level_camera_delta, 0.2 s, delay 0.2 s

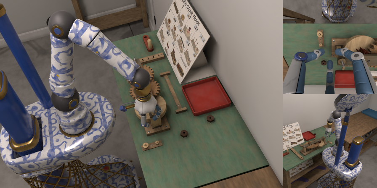R -117 1120 825, 1 100 0, 26 0 96, 34, tips 0 -25 146, 22 12 146, -21 12 146. Base. Camera 2092, -10 75 65, 99 13 0

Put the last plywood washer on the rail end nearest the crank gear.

R476561450500500500502t500499501i501500500m499500500 B500500500
